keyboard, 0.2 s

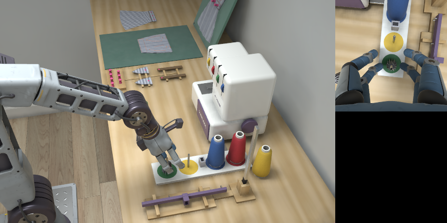R 7 882 780, 38 91 13, 33 0 -94, 57, tips 18 -37 147, 18 36 147, -18 29 147, -18 -28 147. Camera 944, 0 66 75, 100 1 0

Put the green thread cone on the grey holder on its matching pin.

> a2 r33 w5 q2 z8 thumb 0 -2 0 index 0 1 0 middle 0 2 0 ring 0 -2 0
